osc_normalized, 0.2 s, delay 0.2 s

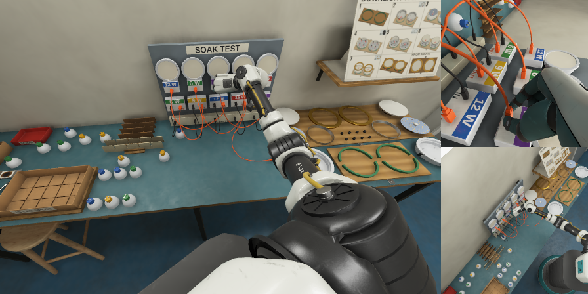R 658 -483 250, 75 -32 -58, 42 91 4, 2, tips 15 35 124, 16 59 126, 7 45 63, -10 43 56, -22 41 51. Base. Head -36 50. Camera 56 -52 717, 52 -38 -77, -59 -81 0

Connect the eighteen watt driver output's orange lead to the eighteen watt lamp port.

[-0.004, 0.001, 0.003, 0.000, 0.000, 0.000, 1.00, -0.003, 0.020, -0.012, 0.004, -0.020, -0.011, 0.000, 0.000, 0.000, 0.000, 0.000, 0.000, 0.000, 0.000, 0.000, 0.000, 0.000, 0.000, 0.000, 0.000]
